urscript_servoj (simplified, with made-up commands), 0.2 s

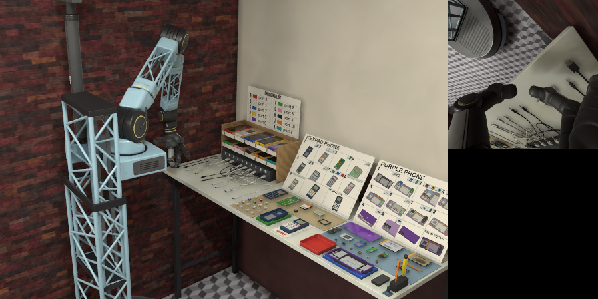R joints -29 49 19 115 -48 34 45, 490 347 55, 5 -20 -98, 75 65 -10, 21, tips 0 -23 158, 30 125 157, 0 21 160, -30 125 157. Torso joints 654. Camera -784 -1840 1063, 55 76 -34, 81 -58 1
servoj([-0.5001, 0.8586, 0.3256, 2.0019, -0.8441, 0.5862, 0.7820])
rq_move(221)
set_thumb([0.000, -0.023, 0.158])
set_index([0.030, 0.125, 0.157])
set_middle([0.000, 0.021, 0.160])
set_ring([-0.030, 0.125, 0.157])
set_torso([0.654])

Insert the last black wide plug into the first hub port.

servoj([-0.5014, 0.8662, 0.3225, 1.9991, -0.8462, 0.5763, 0.7875])
set_thumb([0.000, -0.024, 0.158])
set_middle([0.000, 0.020, 0.160])
